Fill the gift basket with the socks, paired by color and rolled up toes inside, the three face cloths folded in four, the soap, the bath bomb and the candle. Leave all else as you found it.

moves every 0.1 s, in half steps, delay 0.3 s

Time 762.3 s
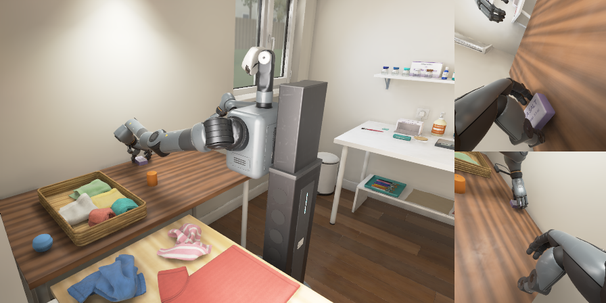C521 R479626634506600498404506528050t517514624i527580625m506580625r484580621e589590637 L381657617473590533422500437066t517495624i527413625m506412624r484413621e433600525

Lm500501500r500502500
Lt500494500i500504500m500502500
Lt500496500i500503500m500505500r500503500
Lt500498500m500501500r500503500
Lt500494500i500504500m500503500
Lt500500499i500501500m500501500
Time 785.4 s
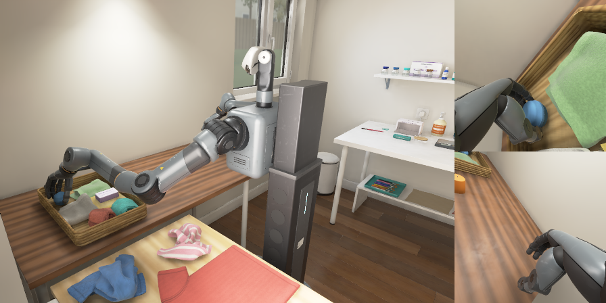C521 R479625634506600498404506528050t517514624i527580625m506580625r484580621e589589637 L331654505483595475582500443050t516489624i527420625m506424624r485429621e436616459

Lt500508500i501492500m500489500r499487500
Lt500507500i501492500m500489500r499484500
Lt500504500
hold
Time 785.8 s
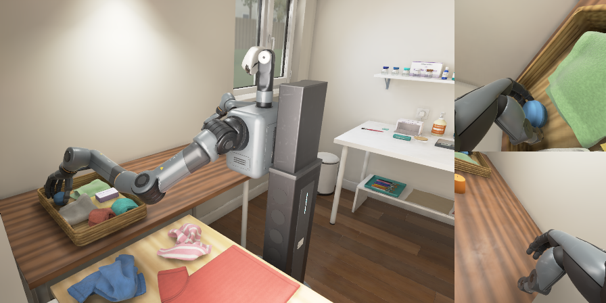C521 R479626634506600498404506528050t517514624i527580625m506580625r484580621e589589637 L331654505483595475582500443056t516491624i527417625m506420624r485425621e436616459

hold
L500496500
L502480501499500502500
L503462499
L503454499
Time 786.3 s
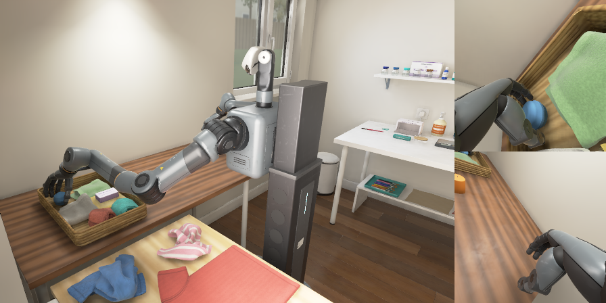C521 R479625634506600498404506528050t517514624i527580625m506580625r484580621e589589637 L331654505483595475582500443070t516497624i527410625m506410624r484410621e436616459

L504454501t500501500m500499500r500499500
L506454502
L506454500i500499499
L506454500
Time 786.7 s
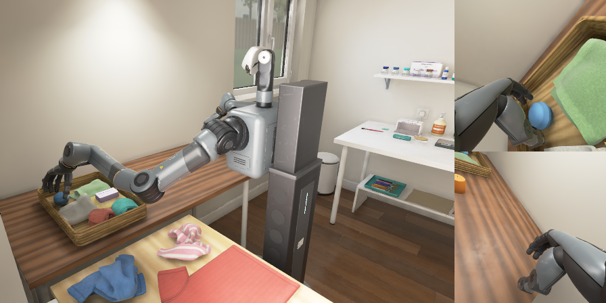C521 R479625634506600498404506528050t517514624i527580625m506580625r484580621e589589637 L331648505482595475582500443070t516497624i527410625m506410624r484410621e435614458

L506458502
L504474501
hold
hold
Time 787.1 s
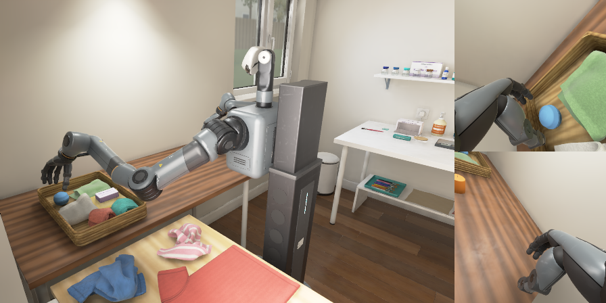C521 R479626634506600498404506528050t517514624i527580625m506580625r484580621e589589637 L332638505482595474582500443071t516498624i528410625m506409624r483409621e434611457

L521492513i500499500m500499500r500499500
L544482526t501501500
L555478530m500499500
L555480530500502500500m500499500
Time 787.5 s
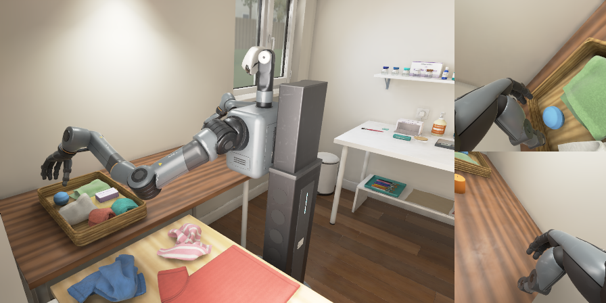C521 R479626634506600498404506528050t517514624i527580625m506580625r484580621e589589637 L333634506482595475582500443072t516498624i528409624m506409624r483409621e434610457

L545488527499512502500
L539498522499526504500i500499500m500499500r500499500
L538500519499532504500
L538500519500532504500
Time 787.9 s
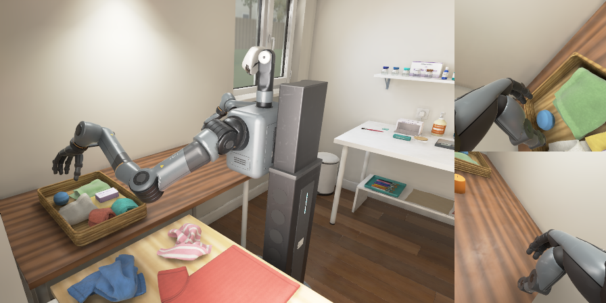C521 R479625634506600498404506528050t517514624i527580625m506580625r484580621e589589637 L343630512481595475582501443073t517498624i528409624m506408624r483409621e436612454

L538500519500532506500
L538500519498534506500t500501500
L536500518499534504500
L535500520500532504500
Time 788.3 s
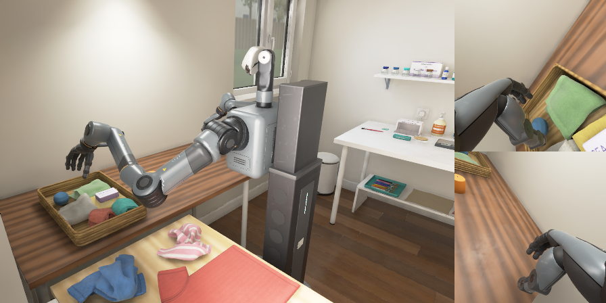C521 R479625634506600498404506528050t517514624i527580625m506580625r484580621e589589637 L352630517472594480566503425074t517498624i528408624m506408624r483408621e441614448

L536502518500532504500
L536500518500532504500i500499500m500499500r500499500
L536500518499534504500
L536500518499534504500
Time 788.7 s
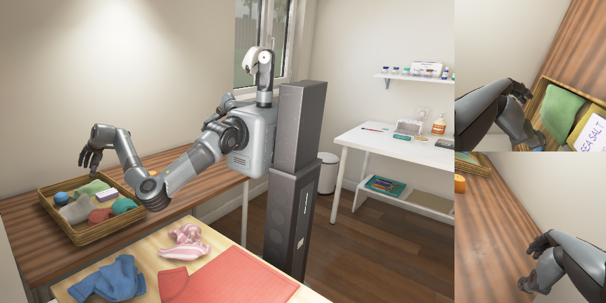C521 R479626634506600498404506528050t517514624i527580625m506580625r484580621e589589637 L359630521465593486548505412075t517499624i528408624m506408624r483408621e444614444

L538502519500532504500
L536500518500532504500t500501500m500499500
L536500518500532504500
L536500518500532506500
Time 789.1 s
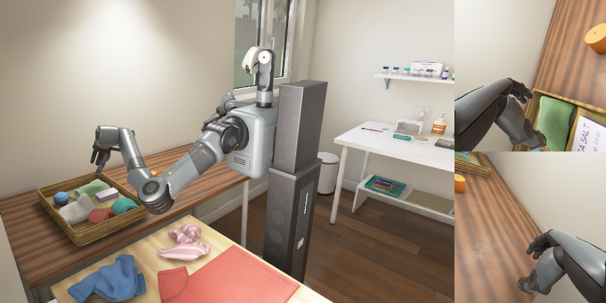C521 R479626634506600498404506528050t517514624i527580625m506580625r484580621e589589637 L367630525459591495524505403076t517499624i528407624m506407624r483407622e446613441

L536500518498532506500
L536502518499532504500i500499500r500499500
L536502518499534504500
L536500518500534504500
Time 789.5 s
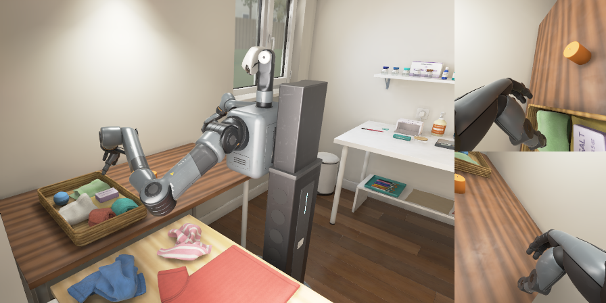C521 R479626634506600498404506528050t517514624i527580625m506580625r484580621e589589637 L375630530455589505500506400077t517500624i528407624m506406624r483407621e449613439

L534500518500532504500
L534500518499532504500t500501500m500499500r500499499
L535500520499532504500
L535500520500532504500r500499500
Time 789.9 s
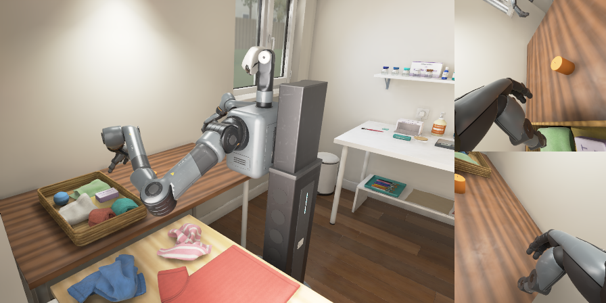C521 R479626634506600498404506528050t517514624i527580625m506580625r484580621e589589637 L383630535455587518472505404077t517500624i528406624m506406624r483406622e449613438

L534502518500534504500
L534500518500534506500i500499500
L534500518498532506500
L535500520499530504500
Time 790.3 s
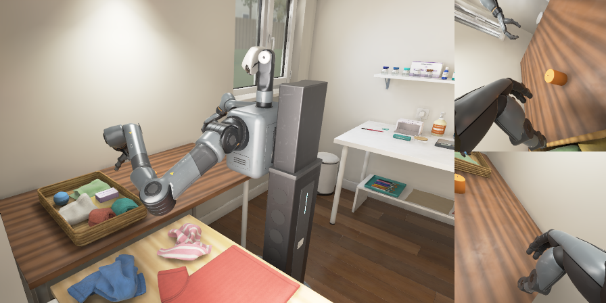C521 R479626634506600498404506528050t517514624i527580625m506580625r484580621e589589637 L391630539457586528449503414079t517501623i528406624m506405624r483405621e448613440

L541506527499518502500
L550510532500506500500
L553512534
L553514534
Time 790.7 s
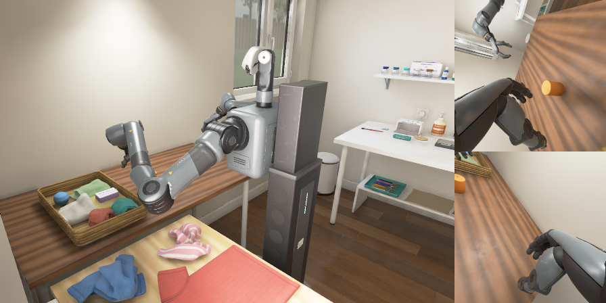C521 R479625634506600498404506528050t517514624i527580625m506580625r484580621e589589637 L397630543461585536432500426079t517501623i528406624m506405624r483405621e446613441

L543522528
L529528520
L513520510
hold
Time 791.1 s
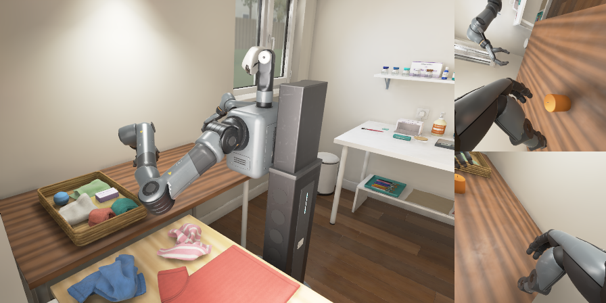C521 R479625634506600499404506528050t517514624i527580625m506580625r484580621e589589637 L409633550462585537430500428079t517501623i528406624m506405624r483405621e446614442

hold
L500500500
L500504500r500501500
L499518502
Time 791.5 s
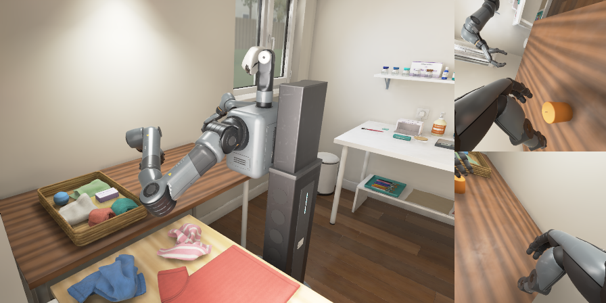C521 R479625634506600498404506528050t517514624i527580625m506580625r484580621e589589637 L413637553462585537430500428079t517501623i528405624m506405624r483405621e447616442

L501534503t500499500i500501500m500501500
L502542501
L503544499i500502500r500501500
L502544501t500499500m500501500
L502540501
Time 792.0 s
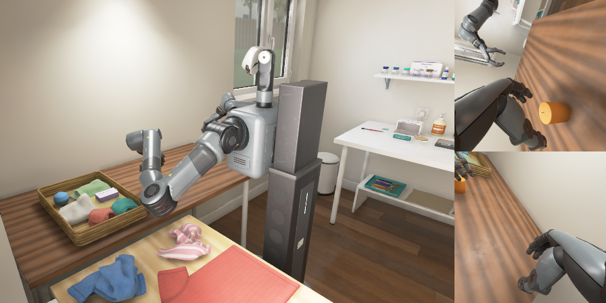C521 R479626634506600498404506528050t517514624i527580625m506580625r484580621e589589637 L413640553462585537430500428079t517501623i528406624m506405624r483406621e448617442

L502524501
L500508500
hold
hold
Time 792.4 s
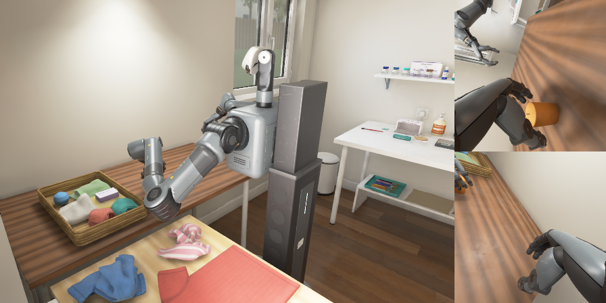C521 R479625634506600498404506528050t517514624i527580625m506580625r484580621e589589637 L413650553462585537430500428076t517500624i528407624m506407624r483406621e451620442

Lt500497500i500504500m500503500r500502500
Lt500491500i499510500m500509500r501508500
Lt500488500i499513500m500512500r501511500
Lt500488500i499513500m500512500r501511500
Lt500489500i499505500m500511500r501512500
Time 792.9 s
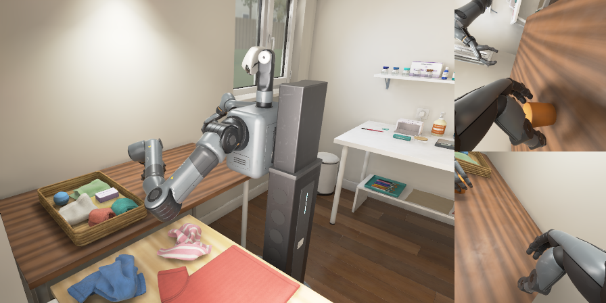C521 R479626634506600498404506528050t517514624i527580625m506580625r484580621e589589637 L413651554462585537430500428073t517498624i528410624m506408624r483408621e451620442

Lt500492500i500505500m500505500r500505500
Lt500503500i500503500m500504500r500505500
Lt500501500i500502500m500499500r500505500
Lt500496500i500504500m500500499
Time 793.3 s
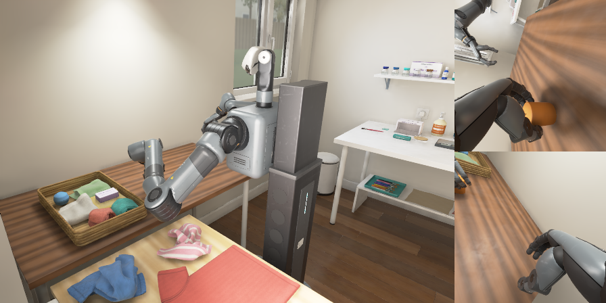C521 R479625634506600498404506528050t517514624i527580625m506580625r484580621e589589637 L413651553462585537430500428045t517484624i526422624m506423624r485422621e451620442

Lt500492499i500504499
Lt501490499i500506499m500503500
Li499507499m500503500r500503500
Lm500503500
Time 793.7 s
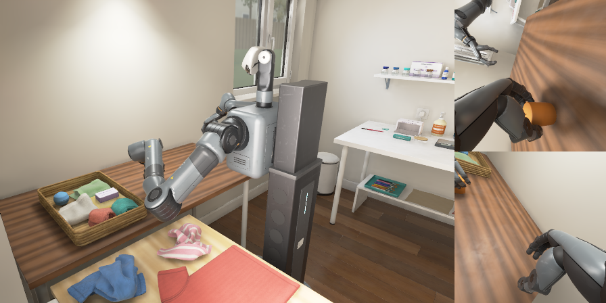C521 R479626634506600498404506528050t517514624i527580625m506580625r484580621e589589637 L413651553462585537430500428044t517485624i526424625m506424624r485427621e451620442

Li499508499m500503500r500503500
hold
Lt501491499m500502500
hold
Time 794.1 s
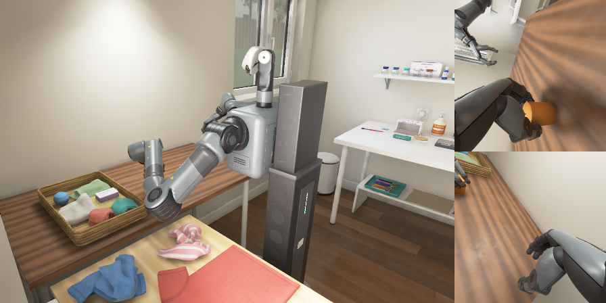C521 R479625634506600498404506528050t517514624i527580625m506580625r484580621e589589637 L413651553462585537430500428042t517484624i526425624m506426624r485431621e451620442

L500498500
L500488500
L500474500
L500454500
L501440498
L496440488500496500500
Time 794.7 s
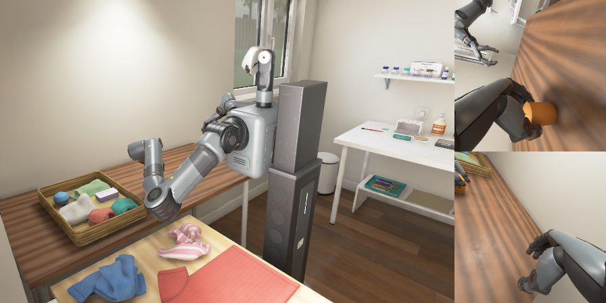C521 R479626634506600498404507528050t517514624i527580625m506580625r484580621e589589637 L413648553462585537430500428042t517484624i526425624m506426624r485431621e450619442

L492448477498492499500
L490454470498492499500
L486456469500490500500
L483466457500484500500
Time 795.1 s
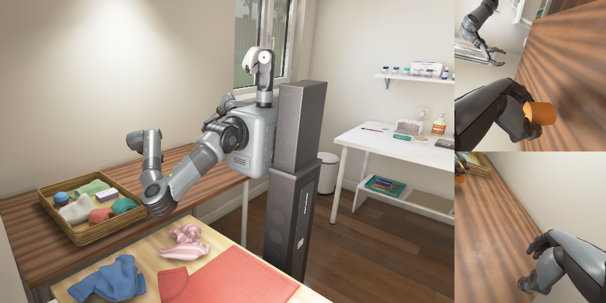C521 R479626634506600498404506528050t517514624i527580625m506580625r484580621e589589637 L412638552461585536432500427042t517484624i526425624m506426624r485431621e448616441

L481476445500478500500
L477480437500476500500
L476482437500474500500
L473488431500472500500
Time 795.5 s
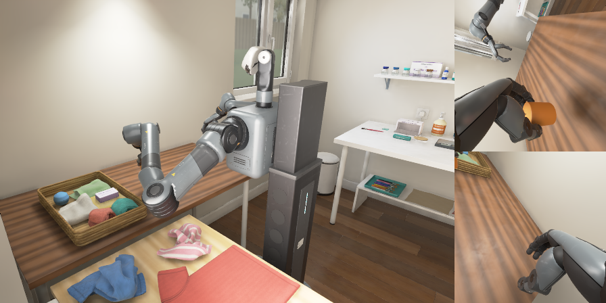C521 R479626634506600498404507528050t517514624i527580625m506580625r484580621e589589637 L408629541457585531441500419042t517484624i526425624m506426624r485431621e453613435

L472496429500472500500
L473500427500472500500
L472500424500472500500
L471500426498472499500
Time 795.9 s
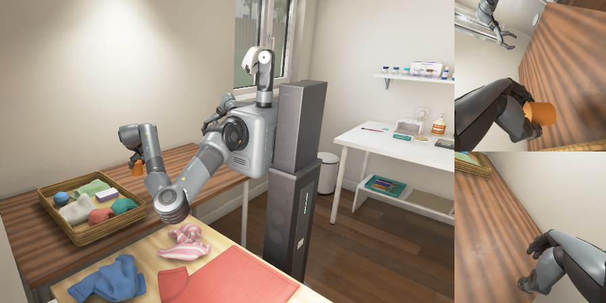C521 R479626634506600498404507528050t517514624i527580625m506580625r484580621e589589637 L402626526452585522459500409042t517484624i526425624m506426624r485431621e463615429

L469500425497472501500
L469500425499472502500
L471500426500472500500
L471500426498472499500
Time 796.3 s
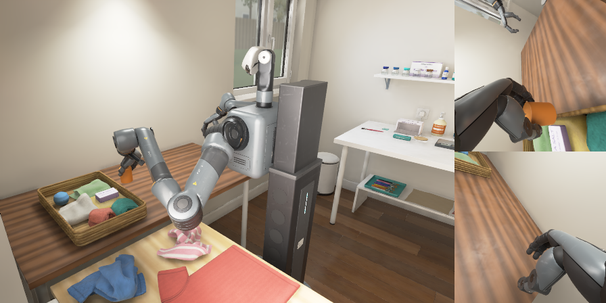C521 R479626634506600498404506528050t517514624i527580625m506580625r484580621e589589637 L396626510448585511479500402042t517484624i526425624m506426624r485431621e472617425

L471498426498470499500
L471498426500470500500
L469498425500472500500
L469500425499472502500
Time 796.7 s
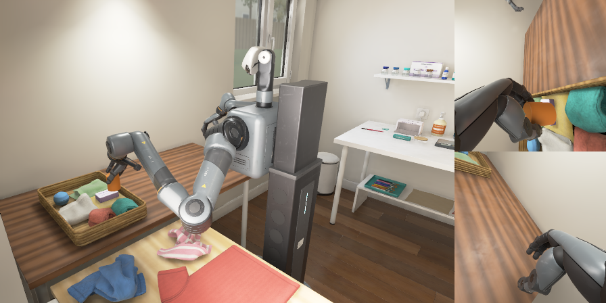C521 R479625634506600498404506528050t517514624i527580625m506580625r484580621e589589637 L390626495447585501497500400042t517484624i526425624m506426624r485431621e478618424

L470500428499472502500
L469498425500472500500
L470500428500472500500
L476506441500478500500
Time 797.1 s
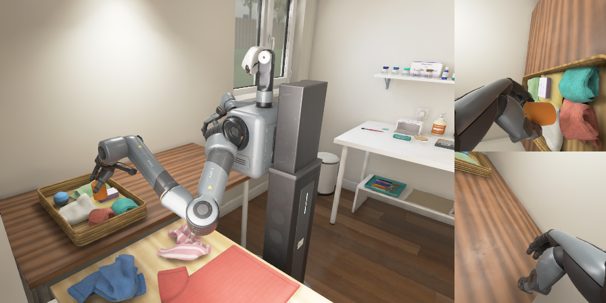C521 R479625634506600498404506528050t517514624i527580625m506580625r484580621e589589637 L383626476448585489521500402042t517484624i526425624m506426624r485431621e484619423

L481510456498482499500
L484512464498486499500
L485516466499488502500
L489530474499492502500
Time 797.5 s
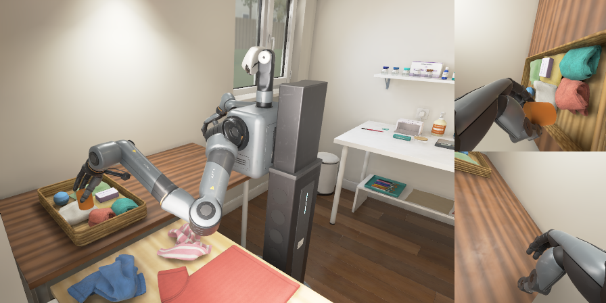C521 R479625634506600498404506528050t517514624i527580625m506580625r484580621e589589637 L378627464451585481536500407042t517484624i526425624m506426624r485431621e485619423

L494542483
L498532493
L501512498
hold
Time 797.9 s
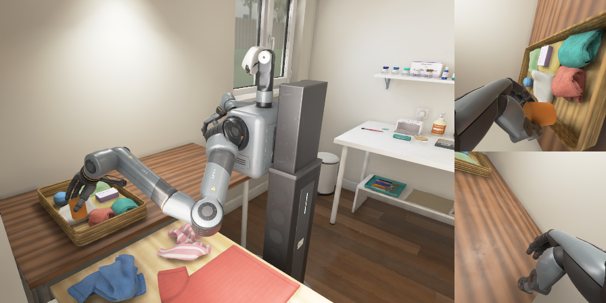C521 R479625634506600498404506528050t517514624i527580625m506580625r484580621e589589637 L375634457452585477543500410042t517484624i526425624m506426624r485431621e486620424

hold
L500512500i500507500m500503499
L499526502
L499534502
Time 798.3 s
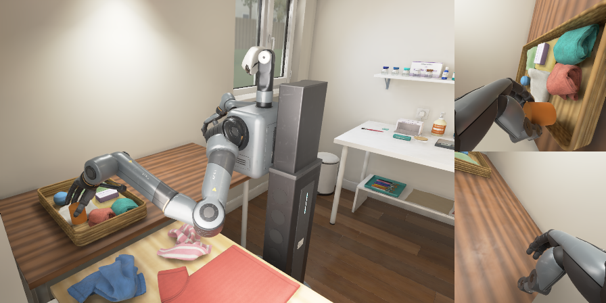C521 R479626634506600498404506528050t517514624i527580625m506580625r484580621e589589637 L375636457452585477543500410042t517484624i526425624m506426624r485431621e487621424

L500532500
L500532500502500501500
L500530500
L500520500
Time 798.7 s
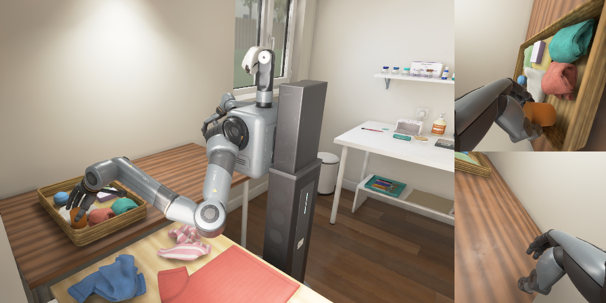C521 R479625634506600498404506528050t517514624i527580625m506580625r484580621e589589637 L375641457452585477543500410042t517484624i526425625m506426624r485431621e488622425

hold
hold
hold
hold
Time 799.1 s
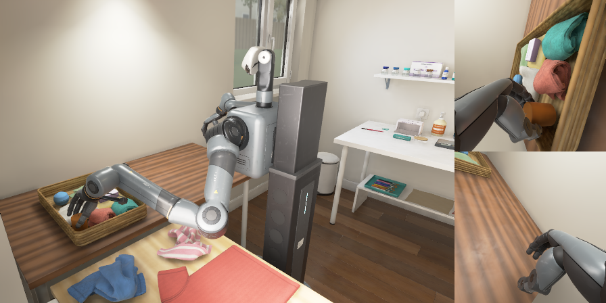C521 R479625634506600498404506528050t517514624i527580625m506580625r484580621e589589637 L375647457452585477543500410042t517484624i526425625m506426624r485431621e490624426

hold
L500500500
L500504500
L500506500
L500504500
L499504502
L499504502
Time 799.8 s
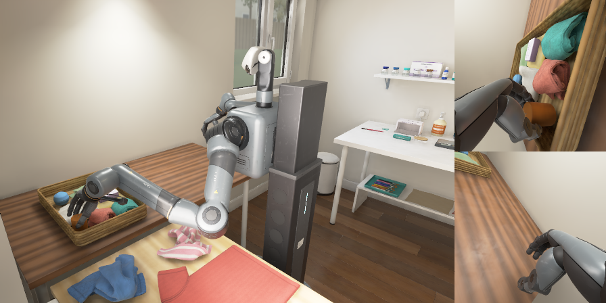C521 R479625634506600498404506528050t517514624i527580625m506580625r484580621e589589637 L375647457452585477543500410042t517484624i526425625m506426624r485431621e490624426

L502506501
L503506499
L500504500
L500504500
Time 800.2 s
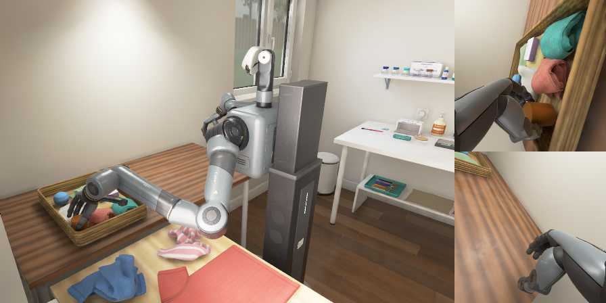C521 R479626634506600498404506528050t517514624i527580625m506580625r484580621e589589637 L374648457452585477543500410042t517484624i526425625m506426624r485431621e490624426

L500504500
L501506498
L500506500
L500498500
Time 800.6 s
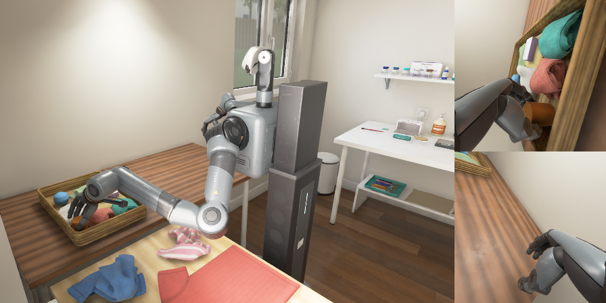C521 R479626634506600498404506528050t517514624i527580625m506580625r484580621e589589637 L375649457452585477543500410042t517484624i526425625m506426624r485431621e490625427

hold
hold
hold
hold
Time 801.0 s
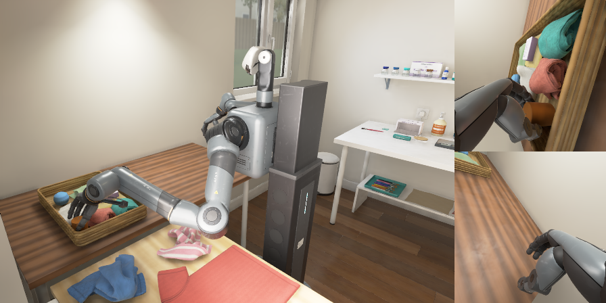C521 R479626634506600498404506528050t517514624i527580625m506580625r484580621e589590637 L375649457452585477543500410042t517484624i526425625m506426624r485431621e490625426

hold
Lt501494499i500504499m500502499
Lt500499500i500501500m500501500
L502500501t500501500i500499500m500499500r500499500
Lt500501500i500498500m500498500r500498500
Lt500502500i500498500m500497500r500497500
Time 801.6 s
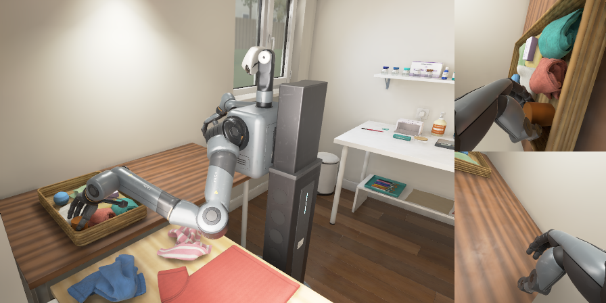C521 R479625634506600498404506528050t517514624i527580625m506580625r484580621e589589637 L375649457452585477543500410042t517484624i526425625m506426624r485431621e490625426

Lt500502500i500497500m500497500r500497500
Lt500506500i501492500m500493500r499491500
Li501492499m500492500r499487500
Lr499488500
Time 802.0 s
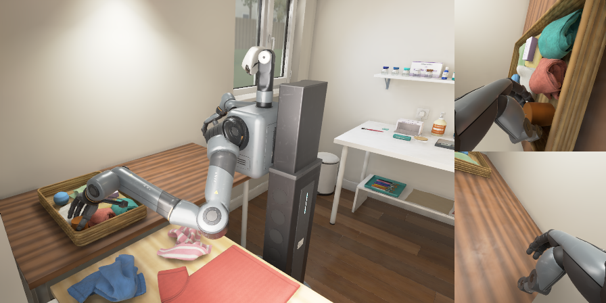C521 R479625634506600498404506528050t517514624i527580625m506580625r484580621e589589637 L375649457452585477543500410047t516486624i526423625m506424624r485429621e490625427

hold
hold
hold
Li500501500
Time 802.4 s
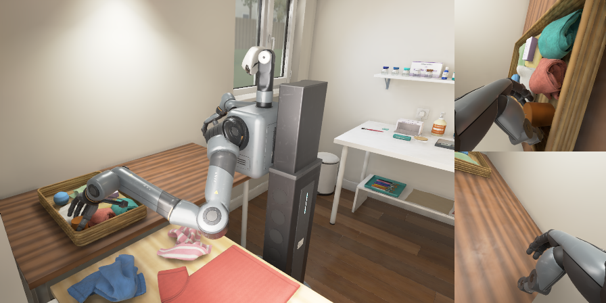C521 R479625634506600498404506528050t517514624i527580625m506580625r484580621e589589637 L375649457452585477543500410060t516492624i527415624m506416624r484416621e490625427

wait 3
L500478500
L500458500i500499500m500499500r500499500
L500448500
L500448500t500501500i500498500m500498500r500498500
L500450500
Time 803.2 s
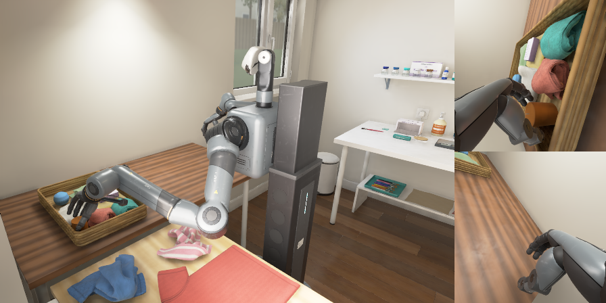C521 R479625634506600498404506528050t517514624i527580625m506580625r484580621e589589637 L375646457452585477543500410060t516492624i527415624m506415624r484415621e490624426

L502450501501498498500t500503500i500498500m500497500r500498500
L507448505501496496500t500505500i500495500m500495500r500496500
L512442507502496494500t500502500i500498500m500498500r500498500
L516442508504494491500t501506500i501494500m500494500r499494500
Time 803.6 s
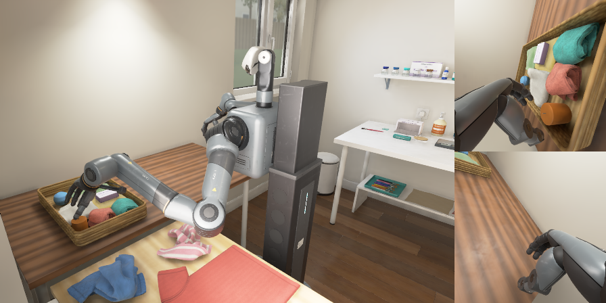C521 R479626634506600498404506528050t517514624i527580625m506580625r484580621e589589637 L375634457453585477544500410063t516493624i527413624m506413624r484413621e486620424

L516442508504494491500t501503500i500498500m500498500r500498500
L516442508504494491500t500508500i501493500m500493500r499493500
L518440509506492491500t500502500i500498500m500498500r500498500
L526444515506492491500t500507500i501493500m500493500r499493500
